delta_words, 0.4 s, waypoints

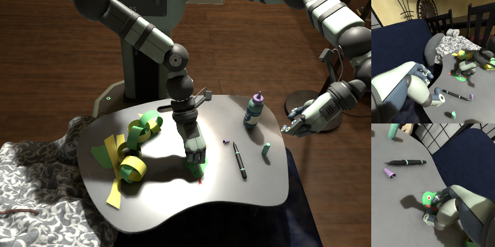R 73 717 504, 1 100 -1, 38 -1 -92, 6, tips 15 27 91, 15 53 92, 6 36 61, -9 34 55. L 265 538 481, -50 81 29, 52 1 86, 16, tips 13 -19 91, 14 -59 91, 5 -36 63, -9 -34 56. Camera 932, 5 75 65, 100 -7 0

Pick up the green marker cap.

R up 3 open 3t500497500i500501500m500500501r500500500 L right 0 close 1t500500501i500500500m500500500r500500500
